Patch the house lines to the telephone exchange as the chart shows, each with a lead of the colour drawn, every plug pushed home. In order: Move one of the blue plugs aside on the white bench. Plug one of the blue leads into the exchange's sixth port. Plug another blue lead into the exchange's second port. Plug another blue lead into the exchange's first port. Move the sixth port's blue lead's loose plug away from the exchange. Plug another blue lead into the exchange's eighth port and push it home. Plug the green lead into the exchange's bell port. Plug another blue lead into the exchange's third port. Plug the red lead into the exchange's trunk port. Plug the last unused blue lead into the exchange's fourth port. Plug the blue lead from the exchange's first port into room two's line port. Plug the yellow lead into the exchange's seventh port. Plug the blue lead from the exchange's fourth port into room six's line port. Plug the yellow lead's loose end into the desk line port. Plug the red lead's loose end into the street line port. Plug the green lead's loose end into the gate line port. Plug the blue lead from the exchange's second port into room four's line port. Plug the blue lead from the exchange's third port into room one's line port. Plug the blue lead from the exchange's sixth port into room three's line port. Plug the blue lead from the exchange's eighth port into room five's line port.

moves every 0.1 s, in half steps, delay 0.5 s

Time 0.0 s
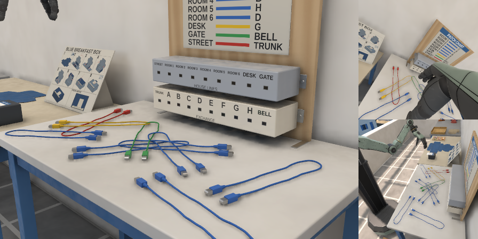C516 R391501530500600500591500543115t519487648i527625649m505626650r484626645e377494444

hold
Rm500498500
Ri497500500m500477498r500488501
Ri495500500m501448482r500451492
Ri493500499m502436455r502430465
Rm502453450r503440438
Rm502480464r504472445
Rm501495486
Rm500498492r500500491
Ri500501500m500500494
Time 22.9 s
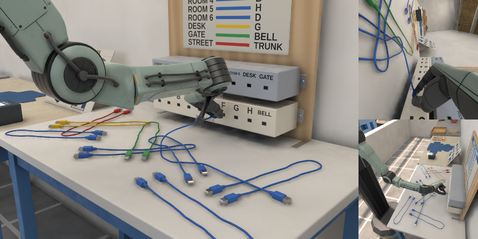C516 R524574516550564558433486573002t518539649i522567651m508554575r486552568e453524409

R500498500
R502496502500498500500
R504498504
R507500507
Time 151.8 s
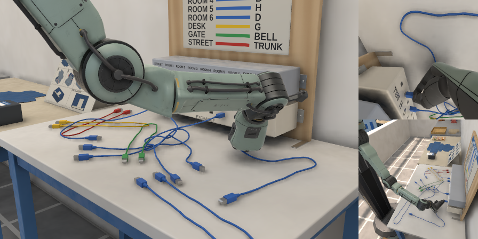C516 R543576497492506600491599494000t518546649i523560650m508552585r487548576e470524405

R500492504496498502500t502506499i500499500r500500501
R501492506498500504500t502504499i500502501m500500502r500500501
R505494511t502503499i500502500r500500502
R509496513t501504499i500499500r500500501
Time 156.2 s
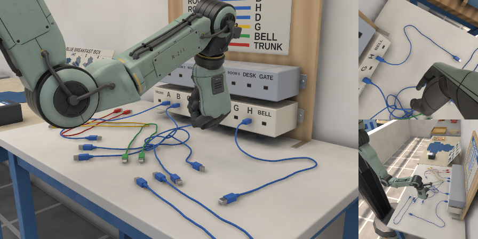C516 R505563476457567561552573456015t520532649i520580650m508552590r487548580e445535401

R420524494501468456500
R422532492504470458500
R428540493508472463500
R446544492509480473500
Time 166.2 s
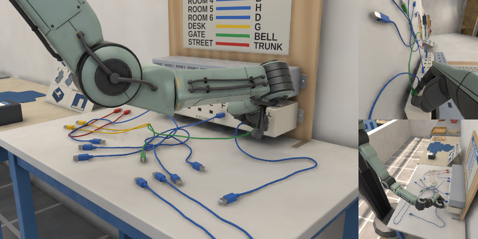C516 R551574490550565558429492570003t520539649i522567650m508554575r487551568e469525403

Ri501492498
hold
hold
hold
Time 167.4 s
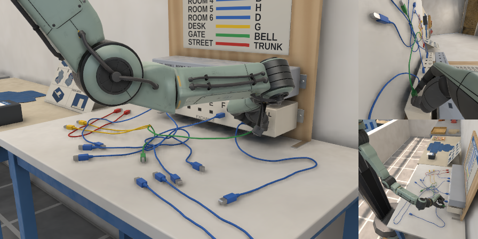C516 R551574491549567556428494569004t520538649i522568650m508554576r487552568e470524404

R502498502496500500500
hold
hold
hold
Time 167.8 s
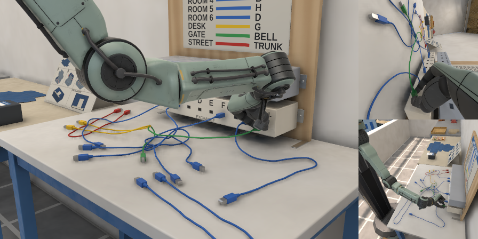C516 R551574491548570553428497569004t520538649i522568650m508554576r487552568e471523405

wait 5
R500500498500496500500
R500500498500492500500
hold
hold
hold
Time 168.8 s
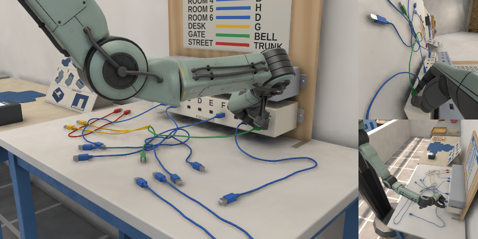C516 R551574492549570552428499569003t520538649i522568650m508554576r487552568e471523406

hold
hold
hold
hold
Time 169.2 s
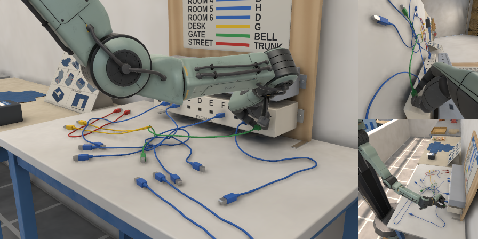C516 R551574491547570554425499567003t520538649i522568650m508554576r487552568e473522406

hold
hold
hold
R500500500498498502500
hold
R500498500
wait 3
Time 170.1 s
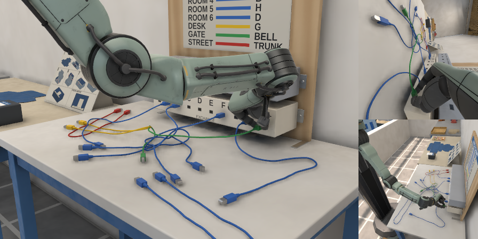C516 R551574491546571553425499567003t520538649i522568650m508554576r487552568e473522406

hold
hold
hold
hold
Rt500507498
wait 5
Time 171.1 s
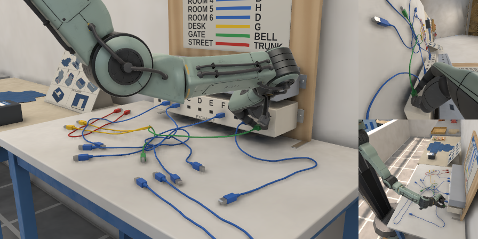C516 R551574491546571553425499566003t520538649i522568650m508554576r487552568e473521406

hold
hold
hold
hold
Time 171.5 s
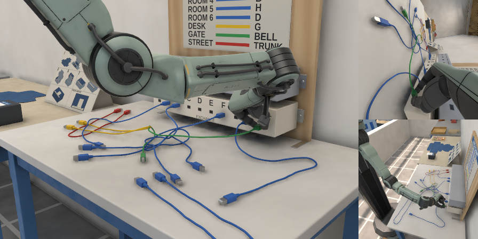C516 R551574491546571553425499566004t520538649i522568650m508554576r487552568e473521406

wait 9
R500500500500502500500
hold
hold
hold
hold
hold
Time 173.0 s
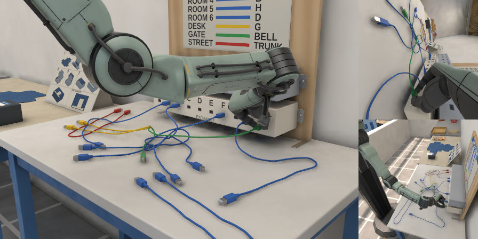C516 R551574491546571553425499566004t520538649i522568650m508554576r487552568e473521406

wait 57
R495498506498500502500
R493498509
hold
R498500502500498500500
hold
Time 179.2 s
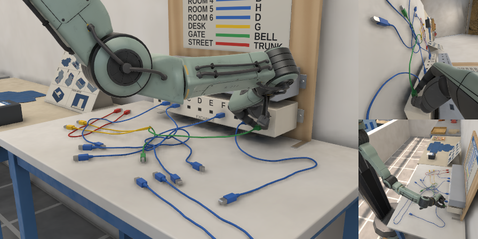C516 R551574491546571553426499567004t520538649i522568650m508554576r487552568e473522406

hold
hold
hold
hold
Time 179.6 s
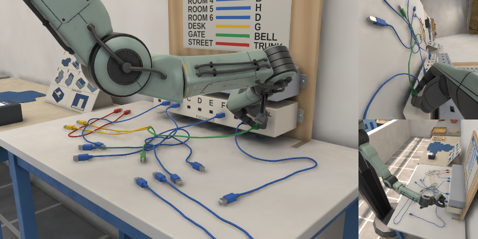C516 R550574493545572552425499566004t520538649i522568650m508554576r487552568e473522407

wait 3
R502500500500502500500
R504500502
R506500505
R507500507
R507500507
R505500507
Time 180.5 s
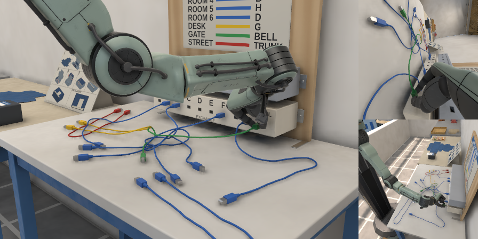C516 R550574493545572552425499566004t520538649i522568650m508554576r487552568e473521407

R505498507
Rt501509498i502490496
Rt501510498i502488496r500500499
R504502502t500512497i502487495
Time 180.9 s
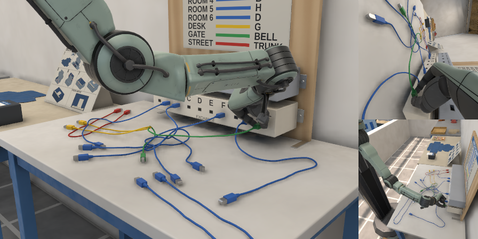C516 R551574494546572552426499567004t520538649i522568650m508554576r487552568e474521408

Rt500514496i502486495
Rt501515496i503485495
R504500502t501520494i503480492
R508502505500498500500t503532488i506469485m500500501r500500501
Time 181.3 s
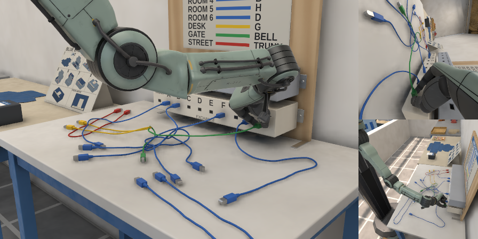C516 R552573494546572552426499567003t521538649i522568650m508554576r487552568e475520409

R513502507t504539483i508463479
R515502510500498500500t504539483i508462479m500500499
R515502512m500500499r500500499
R519502514
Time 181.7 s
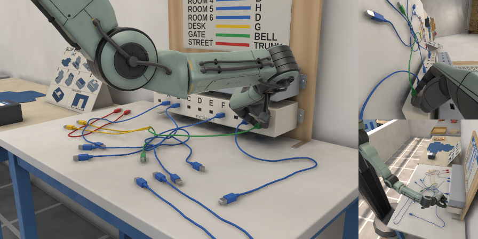C516 R552574494546572552426499567003t521539649i522567650m508554576r487551568e475519409

R520504516500498500500
R521504514500496500500t504540482i508463480
R519506510500496498500
R513504507500500498500
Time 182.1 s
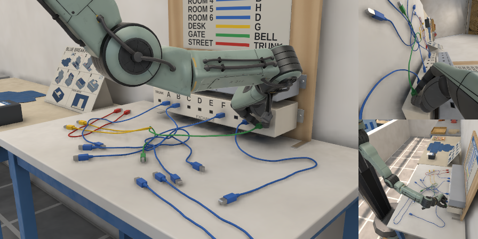C516 R553574495544572553425499566001t521540649i522567650m508554576r487551568e478517410

R507504507500504498500
R507502507
hold
hold
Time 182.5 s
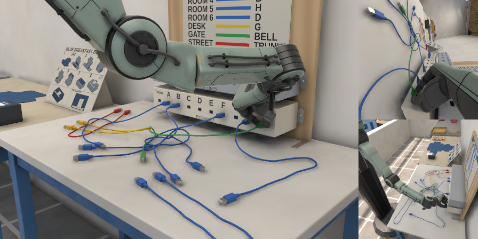C516 R554573495543573553423498564001t522541648i522567650m508554576r487551567e480515411

R498502498502502500500
R489500493
R489500493t504536484i507465482
R491500493500500500500t505538483i507464481
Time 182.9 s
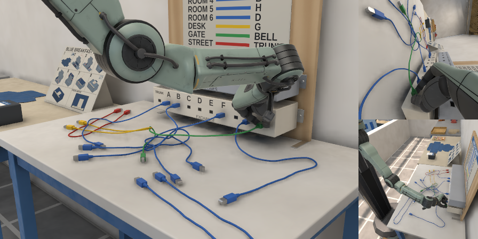C516 R554574495545573552424499565001t522541648i522567650m508554576r487551567e478517410

R496500498t506539482i508463480
R500500502
R504500504
R509502509
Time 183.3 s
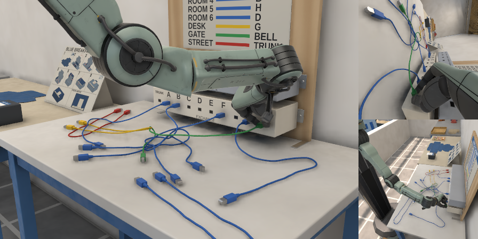C516 R553574495545572552425499566001t520541648i522567650m508554576r487551567e477518409

R513502511t505536485i507466483
R517502514500498498500t505539482i508463480
R519502512500496498500
R517504510500496500500t502539482
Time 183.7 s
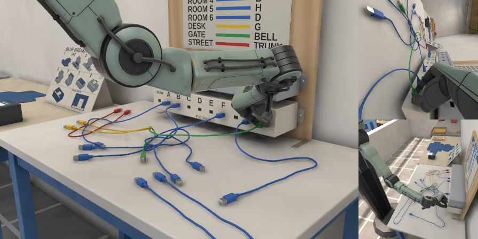C516 R554574495545572552425499566001t520541648i522567650m508554576r487551567e477518410

R511504507500500500500
R506502505500504498500
hold
hold
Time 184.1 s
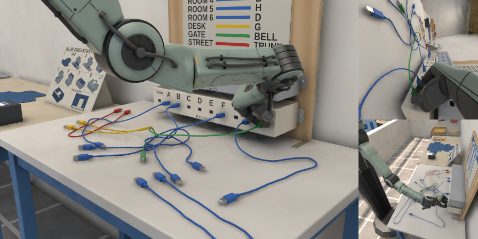C516 R554573496545572553424499565001t523541648i522568650m508554576r487551567e479516411

hold
R504500502t501520493i504480492
R502500500500500500500t501500500i500499500
Rt500499500i499500500
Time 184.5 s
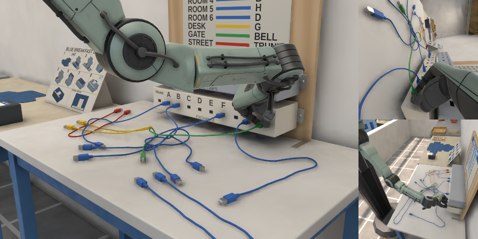C516 R554573496545573552425499566001t523541648i522568650m508554576r487551567e478517410

R500502498i499500500
Rt500500499i500500499
Rt500499499i500500499
R500500500t500496500i499504499m500500501r500500501
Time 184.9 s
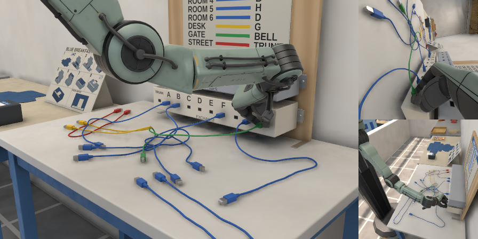C516 R554573496545572552425499566001t523541648i523568650m508554576r487551567e478517410

R498500498t499492500i499509499m500501504r500498506
R494500495502502500500t498494500i499510499m500498508r500497508
R493500493504504498500t498498500i499505500m500499505r500497508
R491502491506506499500m500499507r500499506
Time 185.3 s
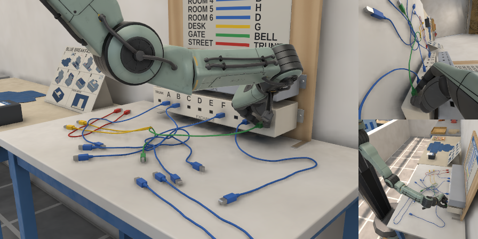C516 R554573496545573552425499566004t522539649i521571651m508554576r487551567e478517410

R491504491508506499500m500500506r500500504
R491504491506504499500m500500506
R493504491506504499500
R491504491506504499500r500500501
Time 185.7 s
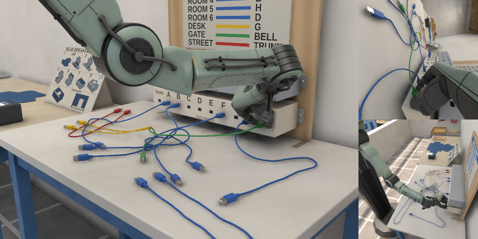C516 R553574495545572552425499567015t521532648i521578649m508554580r487549573e477518409

R491504491506506497500
R493504493506506497500
R493504493506504499500
R494502495504502498500
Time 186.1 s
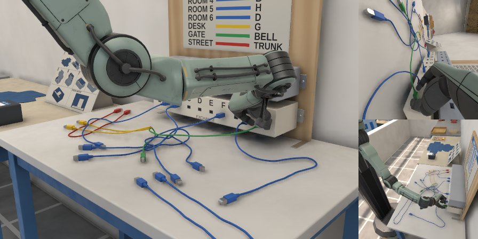C516 R551574493548569554428496570014t520533648i520580650m508553589r487548579e471523406

R498500498
hold
hold
R502500502
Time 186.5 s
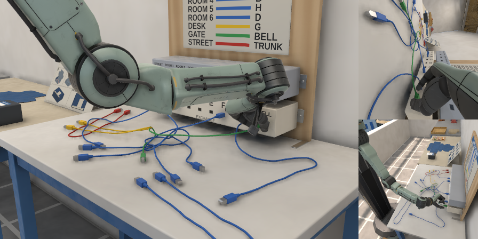C516 R550575491551566555431493572014t520533648i520580650m508553589r487548580e467526403

R504500502502500500500
hold
R500500500
hold
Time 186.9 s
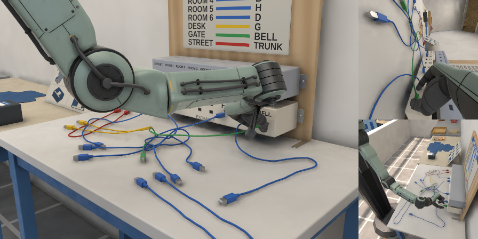C516 R549575491552565556431493572014t520533648i520580650m508553589r487548580e466527402

hold
Rt499502500i500498500
Rt499503500i500496500
Rt499503500
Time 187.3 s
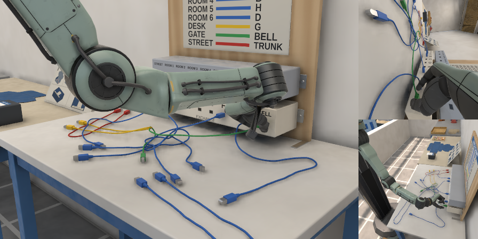C516 R550575491552564556431492572014t520533648i520580650m508553589r487548580e467526403

Rt500503500i501496500
Rt500503500i500496500
Rt500503500i500496500
Rt500503500i500496500
Rt500503500i501496500
Rt500503500i501496500
Rt500503500i501496500
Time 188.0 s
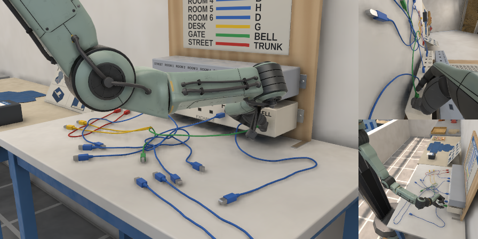C516 R550575491552564556431492572009t519536648i521576650m508553589r487548580e467526403

Rt500503500i500497500
Rt500503501i500501500
Rt500503501
Rt500504500
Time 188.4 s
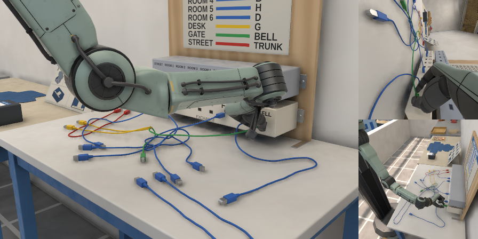C516 R550575491552564556431492572002t520540648i522570650m508553589r487548580e467526403

Rt500502499i500498499
Rt501514495i502485495m500500498r500500498
Rt502522491i504477491m500499496r500500496
Rt502517494i503482494
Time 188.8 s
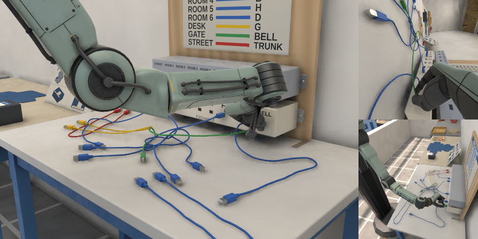C516 R550575491552564556431492572000t520544649i522569650m508553589r487548580e467526403

Rt502517493i503482493m500500496r500500496
Rt502518493m500500496r500500497
Rt502519493i502481492m500500496r500500497
Rt502520493i502480492m500500496r500501497
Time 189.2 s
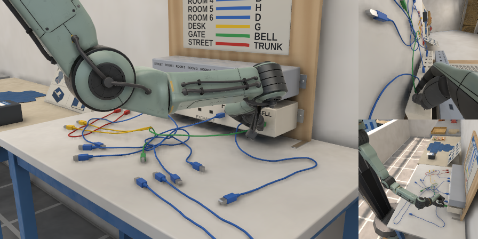C516 R550575491552564556431492572000t520547648i523567650m508553587r487548578e467526403

Rt502521492i503479491m500500496r500501497
R502500500500498500500t503522491i504478491m500500496r500501497
R500500500500496500500t503523491i503477490m500501497r500501497
R500500498500494500500t502525490i502475489m500501498
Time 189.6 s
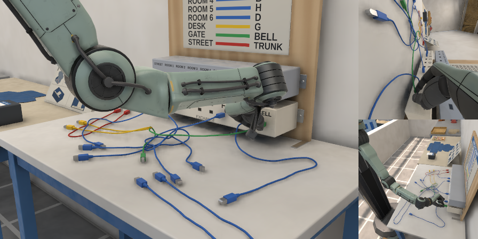C516 R550575491552564556431492572000t520547648i524567650m508552583r487548574e467526403

R502498500500494500500t503526489i504474488m500502498r500501498
R506498503500496500500i504473488r500502499
R507500507t503529487i503471486
R511500511500498500500t503532485i503468484
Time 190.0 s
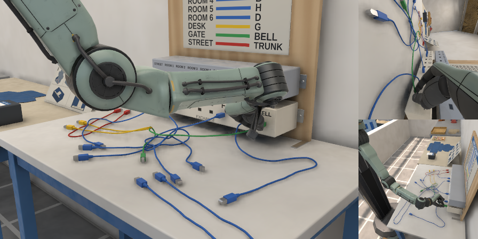C516 R550575491551564557430492571000t519547648i522567650m508553577r487550569e467526403

R516500516t504536482i505465481
R516498516t505537481i507463480
hold
R511500513500504498500
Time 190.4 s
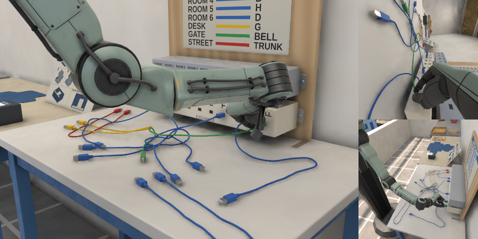C516 R550575491549564558428492569000t520547648i524567650m508554576r487551568e469525403

R503502508500508498500
R501502506500508498500
hold
R503500506502502500500
